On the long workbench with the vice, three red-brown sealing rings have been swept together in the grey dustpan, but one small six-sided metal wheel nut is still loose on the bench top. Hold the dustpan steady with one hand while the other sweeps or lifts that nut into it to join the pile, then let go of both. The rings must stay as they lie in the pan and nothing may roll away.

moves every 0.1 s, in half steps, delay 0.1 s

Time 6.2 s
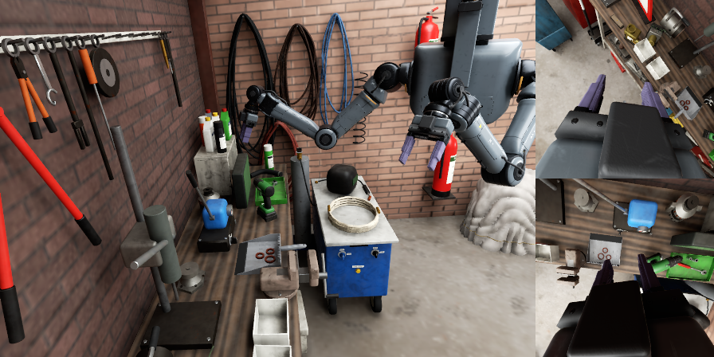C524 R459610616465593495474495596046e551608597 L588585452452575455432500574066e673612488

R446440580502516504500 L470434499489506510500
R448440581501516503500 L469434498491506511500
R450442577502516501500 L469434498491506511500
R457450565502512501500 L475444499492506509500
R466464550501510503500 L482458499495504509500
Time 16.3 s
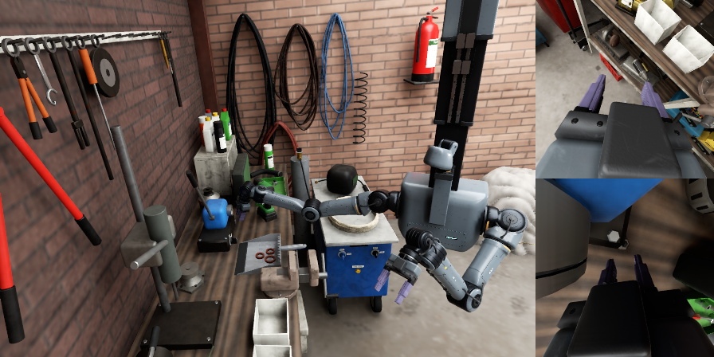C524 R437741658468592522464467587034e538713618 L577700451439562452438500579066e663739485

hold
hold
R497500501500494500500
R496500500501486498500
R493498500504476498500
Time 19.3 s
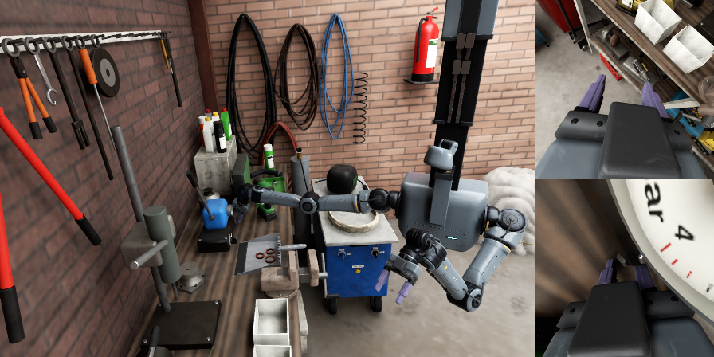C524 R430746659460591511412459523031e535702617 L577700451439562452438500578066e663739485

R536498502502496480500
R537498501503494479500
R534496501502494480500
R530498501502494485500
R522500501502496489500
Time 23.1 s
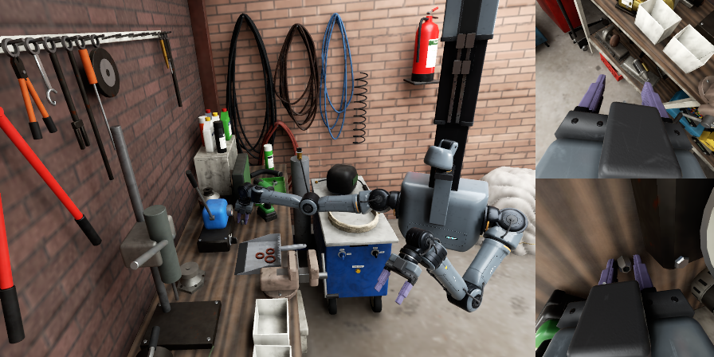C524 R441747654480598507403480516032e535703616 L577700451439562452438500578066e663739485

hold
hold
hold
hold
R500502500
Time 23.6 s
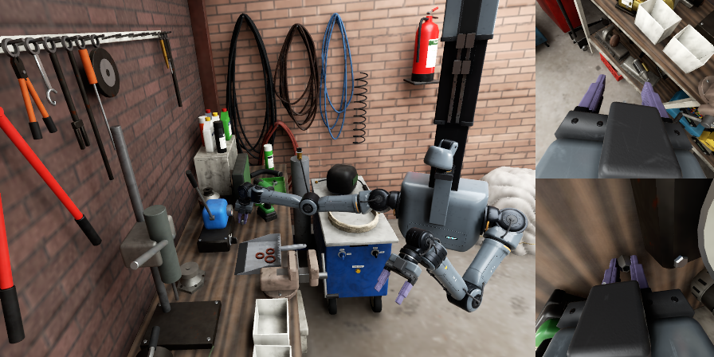C524 R441747654480598507403479516020e535703616 L577700451439562452438500579066e663739485

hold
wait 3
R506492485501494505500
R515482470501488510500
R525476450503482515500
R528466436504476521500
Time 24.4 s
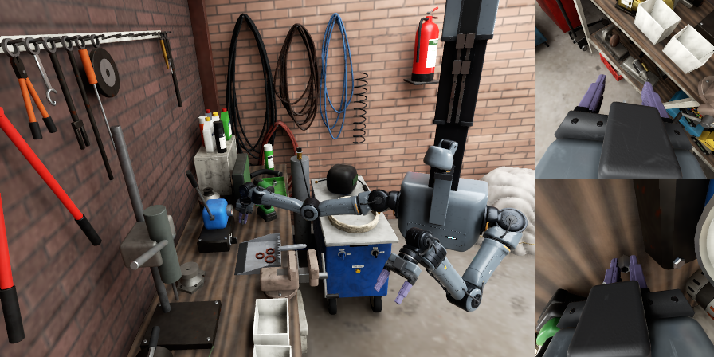C524 R442745651476597506404476512020e536713614 L577700451439562452438500579066e663739485

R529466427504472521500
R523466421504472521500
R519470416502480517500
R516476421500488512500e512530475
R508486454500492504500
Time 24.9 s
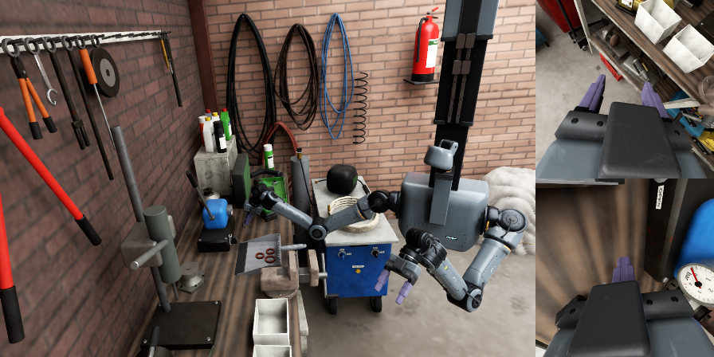C524 R449736631457590502410457490000e544735605 L577700451439562452438500578066e663739485

hold
hold
R495502513502494497540
R492504525504486493540
R489504535504482489540
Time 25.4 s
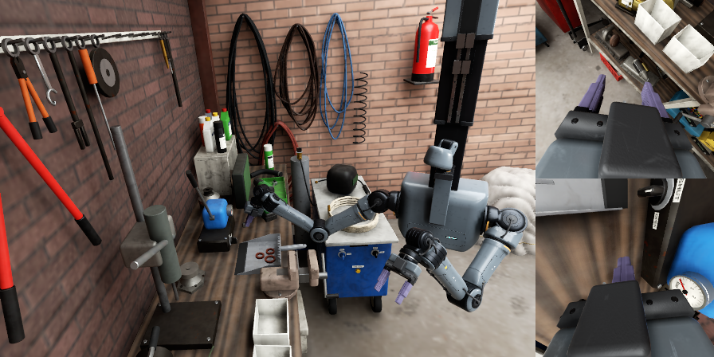C524 R450735626456590501411457485000e544736604 L577700451439562452438500579066e663739485

R487504539504480489540
R486506543507478488540
R489506542507478488528
R491506543505478487500
R492510542504478489500
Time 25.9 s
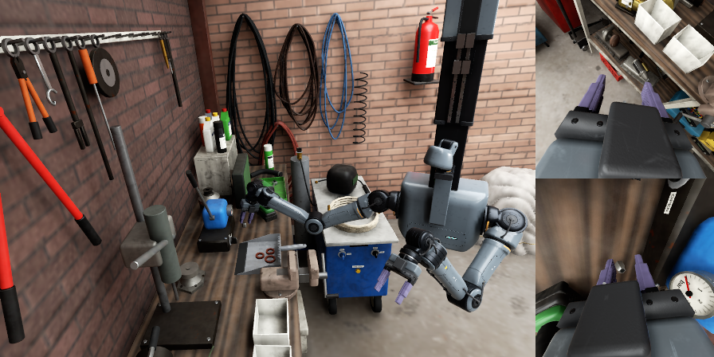C524 R446736637467594498412468465043e539725608 L577700451439562452438500579066e663739485

R491522534506480490500
R495534525505484491500
R497536512503492495500
R497532505
R497524501
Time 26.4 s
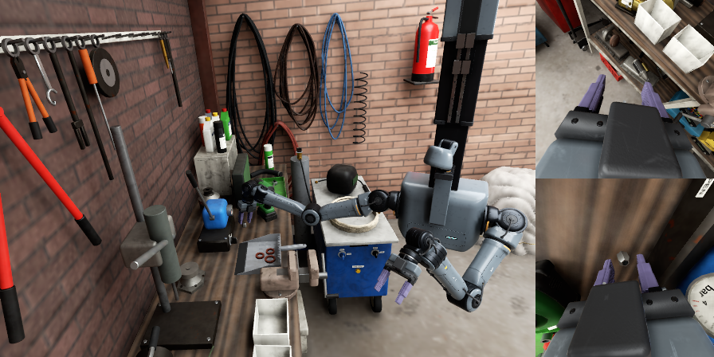C524 R445743645476597497416478450042e537717613 L577700451439562452438500579066e663739485

R497516501
R499508502
hold
hold
R500500500500500500460
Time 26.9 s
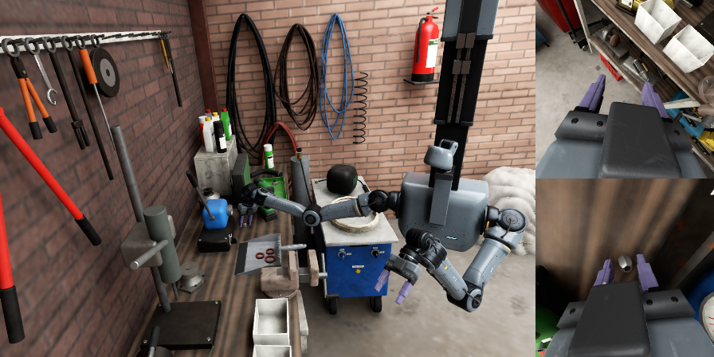C524 R444747645476597497416478450042e537718612 L577700451439562452438500578066e663739485

R500500500500500500460
R500500500500500500460
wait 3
R500500500500500500468
hold
hold
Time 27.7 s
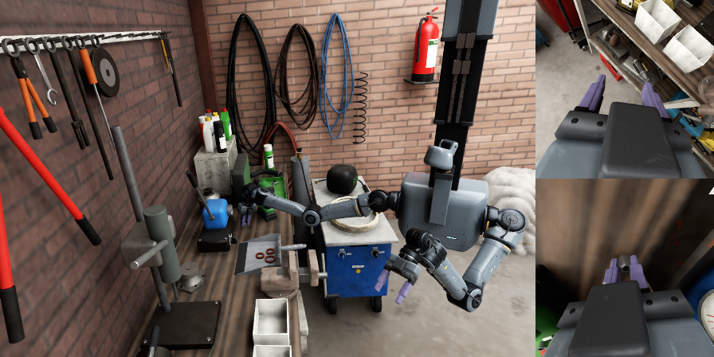C524 R444746646476597497416478450021e537718613 L577700451439562452438500579066e663739485

hold
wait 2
R507492492498500503500
R515480483497502510500
R518468469498504515500
R522462455496504519500
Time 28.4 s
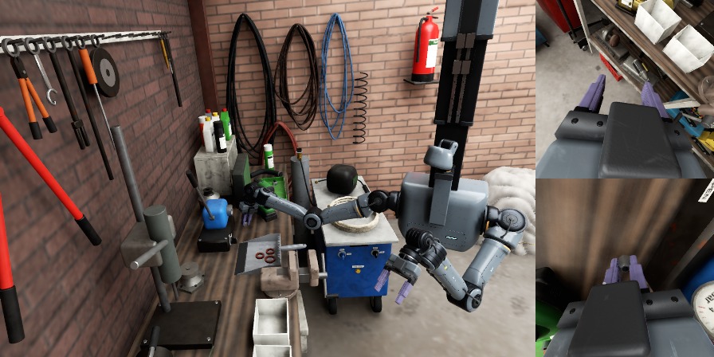C524 R446743643471596496417473452020e539722611 L577700451439562452438500578066e663739485

R519462444495504520500
R514470436494504518500
R509476433496504514500
R507480432497502512500
R507484441
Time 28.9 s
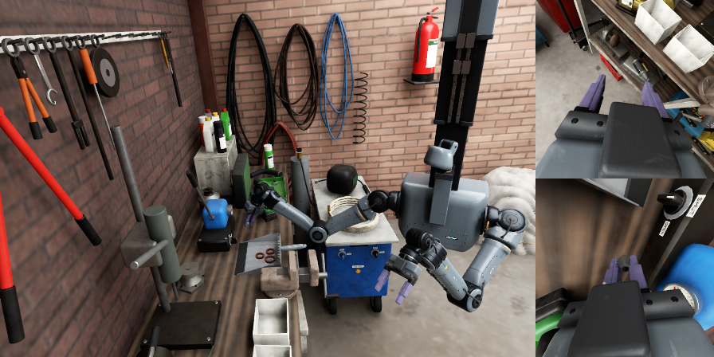C524 R450735627455589495421458456020e543736601 L577700451439562452438500578066e663739485

R506488457
R503492479
R500498493497500501500
hold
R500500500500500500500
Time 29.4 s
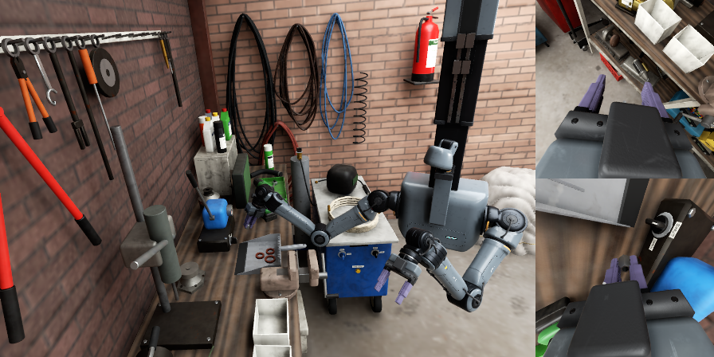C524 R451732619453588494422455457020e545738597 L577700451439562452438500578066e663739485

hold
R499500497 B500500499
R497500494 B500500498
R497500489500498500500 B500500497
R497498485 B500500495
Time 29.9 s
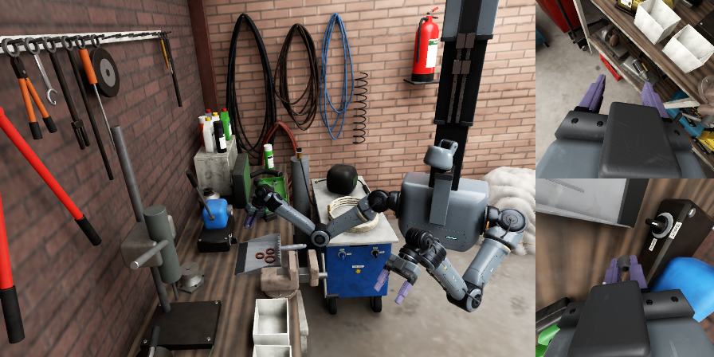C524 R451733619454588494421456457020e545738598 L577700451439562452438500579066e663739485

R495498481500498500500 B500500494
R494500478500496500500 B500500493
R492500473500496500500 B500500491
R492500468500496500500 B500500490
R491500466500496500500 B500500489
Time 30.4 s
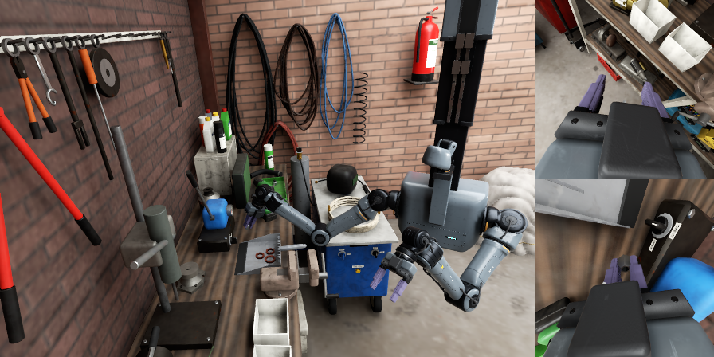C524 R451732619454588494422456456020e545738599 L573700454437562454441500581066e661739486

R491500461500494500500 B500500488
R491500457499494502500 B500500486
R490500454499494502500 B500500485
R488500452500494500500 B500500484
R488498447500494500500e495494487 B500500483
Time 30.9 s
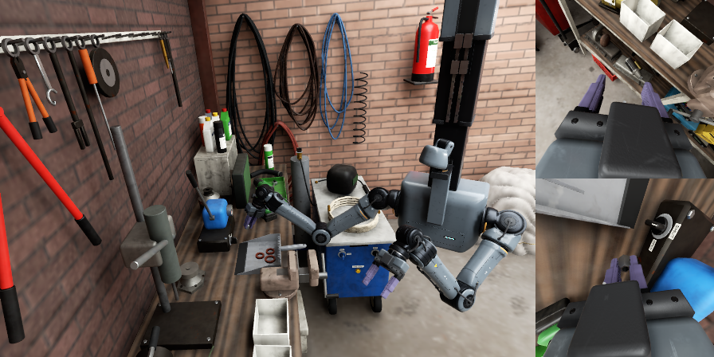C524 R452733619453588494422455456020e546738600 L568700459435562457445500583066e657739486

R487500443500492500500 B500500482
R487500441500492500500 B500500481
R485500439498492499500 B500500480
R485500437500492500500 B500500480
R486498434500492500500 B500500479
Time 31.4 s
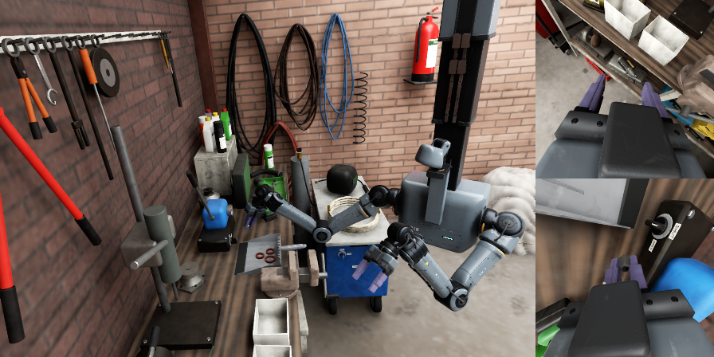C524 R451732618454588494422456456020e547737603 L561701467432562462451500587066e652739487

R485500432500490500500 B500500478
R483500430500490500500 B500500477
R484500429500490500500 B500500477
R484500427500490500500 B500500477
R483500426499490502500 B500500476
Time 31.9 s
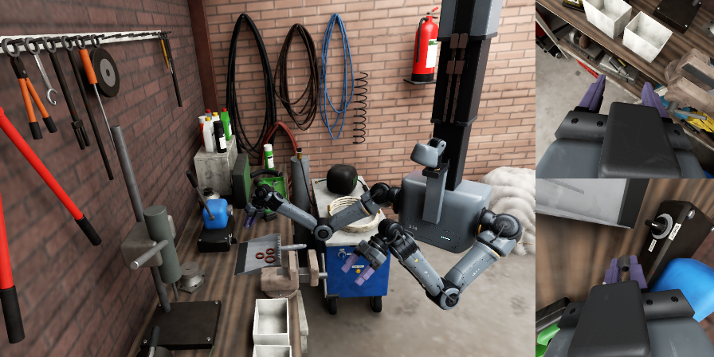C524 R451733618454588494422456456020e549735606 L553700477429562468459500591066e645739489

R484498425499490502500 B500500476
R483498423498490499500 B500500476
R483500426498490500500 B500500476
R482500424500490500500 B500500475
R483500423500490500500 B500500475
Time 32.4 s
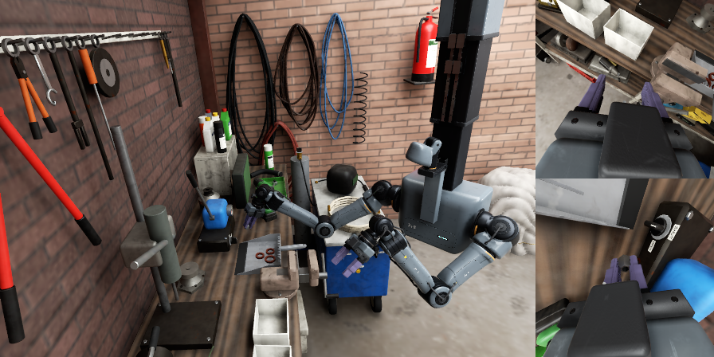C524 R451732618453588493422455456020e551733608 L545700488426562474467500594066e638739492

R483500426500490500500 B500500476
R484500426500490500500 B500500476
R485498425500490500500 B500500476
R483500425500490500500 B500500476
R484500428500492502500 B500500477
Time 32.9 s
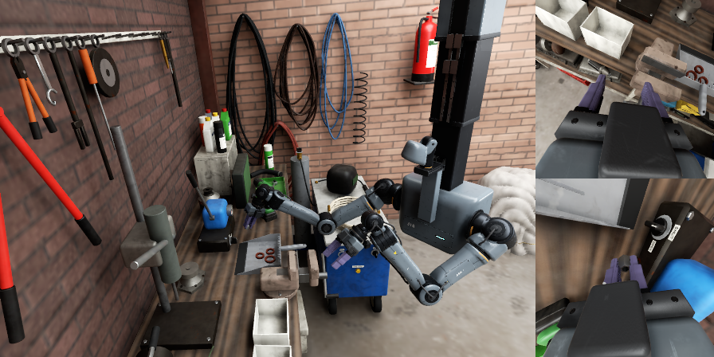C524 R451732618454588494422456456020e553731611 L538700501424562481476500597066e632739495

R484500430500492500500 B500500477
R485498431500490500500 B500500478
R484498433500490500500 B500500478
R485500435500492500500 B500500479
R487500440498492500500 B500500480
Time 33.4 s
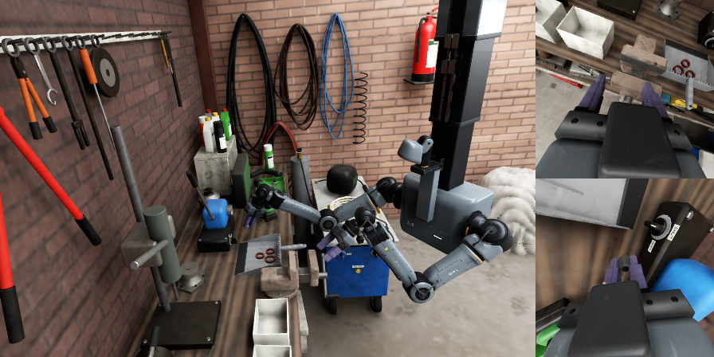C524 R451732618454588494422456456020e556727613 L533700512423562488485500599066e626739499

R488500440498492502500 B500500481
R488500442500492500500 B500500481
R487500444500494500500 B500500482
R488498450500494500500 B500500484
R490500452500494500500 B500500485
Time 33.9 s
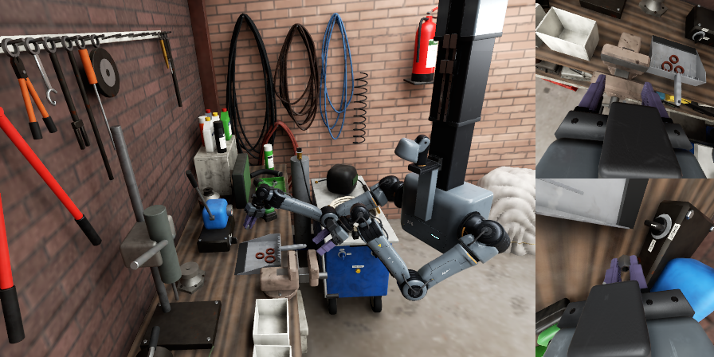C524 R451733618453588494422456457020e558724615 L530700522422562493492500600066e621739503

R489498457500494500500 B500500486
R491500461500494500500 B500500487
R491500463500494500500 B500500488
R493500467 B500500489
R493500471500496500500 B500500490
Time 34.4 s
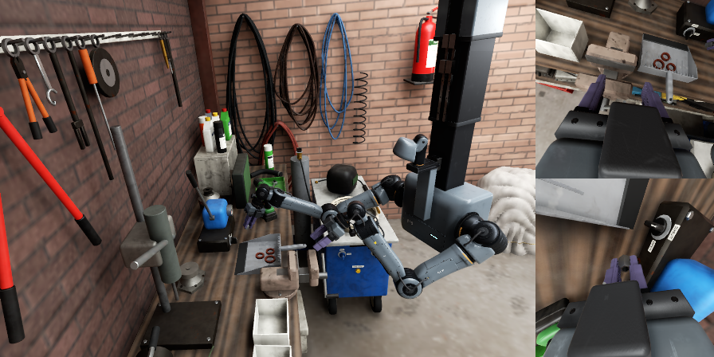C524 R451732618454588494422456456020e559721616 L528700530422562497497500600066e618739506

R495500474 B500500491
R495498478500498500500e498492484 B500500493
R496498484500498500500 B500500495
R496500486500498500500 B500500496
R497500492 B500500497
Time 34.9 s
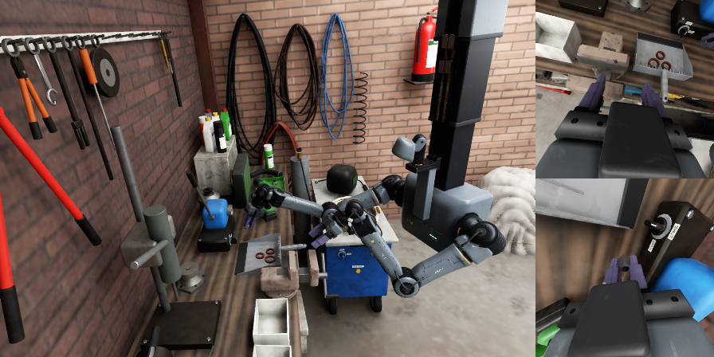C524 R451732618454588494422456456020e560719616 L527700534422562500500500600066e616739507

R499500496
hold
hold
hold
hold
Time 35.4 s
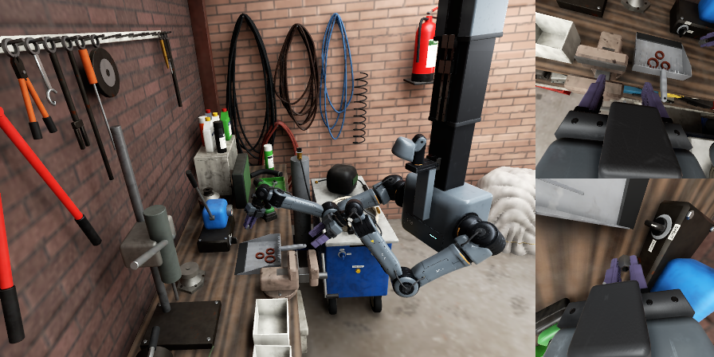C524 R451733618454588494422456456020e560718616 L527700534422562500500500600066e616739508

L491506521501500504500
L480510545499500508500
L471514567500500512500
L467518579502502514500
L465526582500502514500
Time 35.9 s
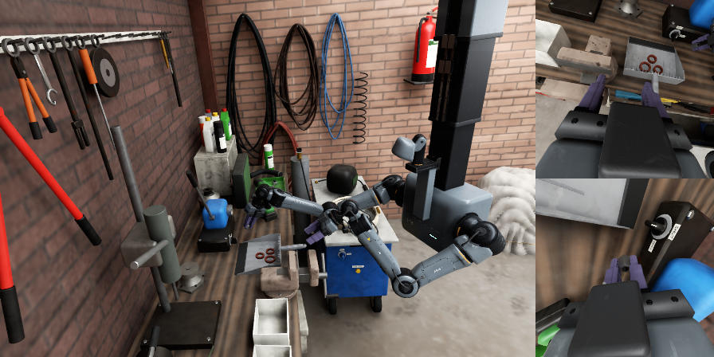C524 R451733618454588494422456456020e560718616 L522703545418557500500500600066e615738505

L467532579500502516500
L468540577500502516500
L470548573500502516500
L473556566500502516500
L476562558502502516500
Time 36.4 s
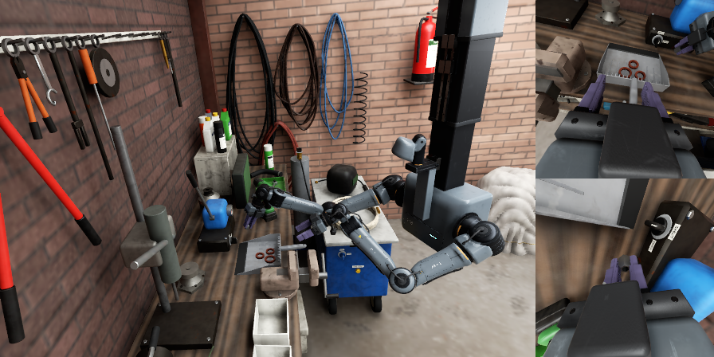C524 R451733618454588494422456456020e560718616 L513714566410544500501501600066e611732502

L484560545502502512500
L490550530501502510500
L496528515
hold
hold
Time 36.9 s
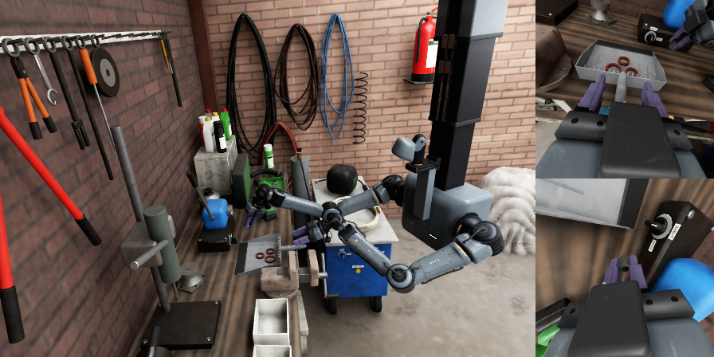C524 R451733618454588494422456456020e560718616 L510726575407536502502500600066e609729501

hold
L498522500498500500500
L498542500
L500548500
L500544500
L500534500
